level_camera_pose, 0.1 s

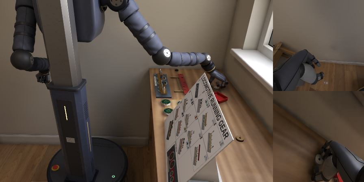R 496 658 1217, 1 100 0, 100 -1 -10, 28, tips 16 17 107, 16 77 107, 7 43 75, -10 40 66, -22 39 60. L -590 712 1340, 0 100 0, 59 0 -81, 10, tips 15 -29 124, 15 -64 126, 6 -44 74, -10 -40 66, -22 -39 59. Base. Camera 1418, 0 49 87, 100 -1 0
R624664554501600500600499490028t500500500i500500500m500500500r500500500l500500500 L352678585500600500559500419010t500500500i500500500m500500500r500500500l500500500 B500500500

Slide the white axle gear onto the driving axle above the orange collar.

R624664554501600500600499490020t500506499i500495500r500500501 Li500500499m500500499
